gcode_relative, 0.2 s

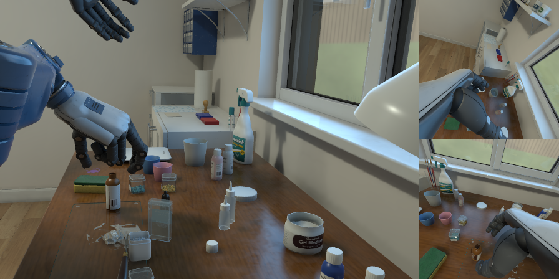R 594 99 135, 5 39 -92, 98 -18 -3, 85, tips 21 13 177, 34 120 179, 9 119 178, -14 57 93, -31 56 84. L 643 329 485, 79 -19 -58, 8 -91 41, 136, tips 21 15 175, 30 -148 177, 6 -149 178, -18 -150 173, -40 -147 146. Camera 633 -786 397, 21 95 -23, 98 -21 4

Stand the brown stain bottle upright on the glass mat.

T1 G91 G1 X0.8 Y-10.8 Z21.8 A-0.5 B2.2 C-0.2 S84.8
T2 G91 G1 X0.0 Y-0.1 Z0.0
